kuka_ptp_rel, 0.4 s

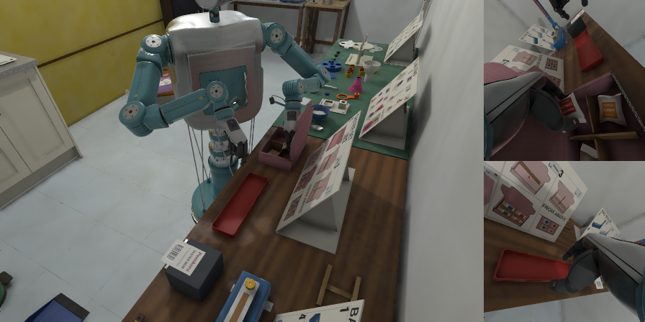R joints 67 27 -69 118 30 -95 62, 484 -72 166, 7 -8 -99, 98 19 6, 34, tips 15 13 124, 15 80 125, 6 44 74. L joints 19 49 -36 137 25 -72 33, 391 177 87, 9 0 -100, -90 43 -9, 27, tips 15 -15 125, 15 -69 125, 6 -44 71. Torso joints 331. Base. Camera 1178 -295 772, -72 25 -65, 35 94 -2

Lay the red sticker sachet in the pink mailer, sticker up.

R: PTP_REL {A1 0.01, A2 -0.04, A3 -0.02, A4 0.06, A5 -0.02, A6 -0.08, A7 0.04}
R: GRIP(34.1)
L: PTP_REL {A1 -0.48, A2 0.13, A3 -0.08, A4 -0.13, A5 -0.41, A6 0.55, A7 0.04}
L: GRIP(12.1)
